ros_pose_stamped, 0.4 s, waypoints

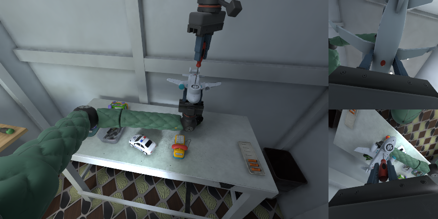R 624 -33 538, 2 1 -100, -75 66 -1, 22. L 650 -28 395, -1 0 100, 0 100 0, 51. Base. Head 9 39. Camera 149 13 685, 76 13 -64, 16 -99 0
right_pose: {position: {x: 0.6238, y: -0.0325, z: 0.5383}, orientation: {x: -0.414, y: 0.910, z: -0.001, w: 0.011}}
right_gripper: {position: 0.0216}
left_pose: {position: {x: 0.6498, y: -0.0279, z: 0.3947}, orientation: {x: -0.001, y: -0.003, z: 0.000, w: 1.000}}
left_gripper: {position: 0.0513}
base: {forward: 0.0000, left: 0.0000, turn_left: 0.000}
head: {pan: 0.164, tilt: 0.681}

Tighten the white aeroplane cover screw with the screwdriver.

right_pose: {position: {x: 0.6211, y: -0.0289, z: 0.5359}, orientation: {x: 0.054, y: 0.998, z: 0.004, w: 0.012}}
right_gripper: {position: 0.0000}
left_pose: {position: {x: 0.6498, y: -0.0281, z: 0.3976}, orientation: {x: -0.001, y: -0.001, z: 0.000, w: 1.000}}
left_gripper: {position: 0.0413}
